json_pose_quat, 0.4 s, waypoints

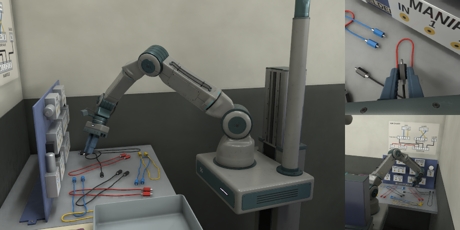R 585 -335 86, 42 26 -87, 52 -85 0, 14. Base. Camera 648 1034 555, -30 -92 -23, -95 31 -1
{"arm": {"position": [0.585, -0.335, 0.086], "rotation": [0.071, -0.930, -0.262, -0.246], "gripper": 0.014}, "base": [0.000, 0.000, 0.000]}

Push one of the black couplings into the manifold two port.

{"arm": {"position": [0.593, -0.379, 0.104], "rotation": [-0.001, -0.965, 0.012, -0.261], "gripper": 0.000}, "base": [0.000, 0.000, 0.001]}
